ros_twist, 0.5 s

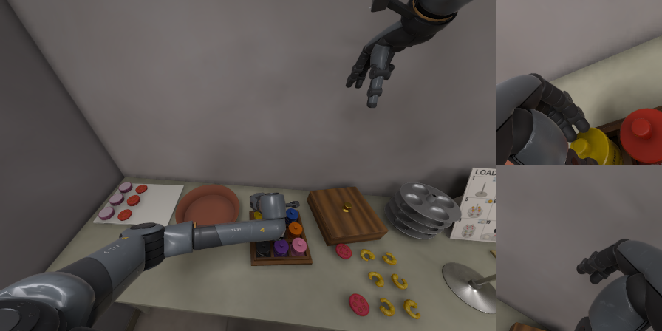R 577 -187 578, 0 0 -100, 100 0 0, 96, tips 17 -13 122, 29 106 123, 6 107 125, -13 40 69. L 559 15 78, 0 0 -100, -88 -47 0, 29, tips 17 -24 124, 26 -69 124, 6 -69 125, -13 -40 67. Base. Camera 133 12 724, 73 10 -67, 14 -99 0

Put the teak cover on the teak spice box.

right_twist: {linear: {x: 0.015, y: -0.048, z: 0.022}, angular: {x: 0.00, y: 0.00, z: -0.02}}
right_gripper: {position: 0.076}
right_thumb: {thumb_x: 0.000, thumb_y: 0.024, thumb_z: 0.004}
right_index: {index_x: -0.003, index_y: -0.029, index_z: 0.002}
right_middle: {middle_x: 0.000, middle_y: -0.031, middle_z: 0.000}
right_ring: {ring_x: 0.000, ring_y: 0.000, ring_z: -0.004}
left_twist: {linear: {x: -0.005, y: 0.012, z: 0.065}, angular: {x: 0.00, y: 0.00, z: 0.00}}
left_gripper: {position: 0.029}
left_thumb: {thumb_x: 0.000, thumb_y: 0.000, thumb_z: 0.000}
left_index: {index_x: 0.000, index_y: 0.000, index_z: 0.000}
left_middle: {middle_x: 0.000, middle_y: 0.000, middle_z: 0.000}
left_ring: {ring_x: 0.000, ring_y: 0.000, ring_z: 0.000}
cmd_vel: {linear: {x: 0.000, y: 0.000}, angular: {z: 0.000}}
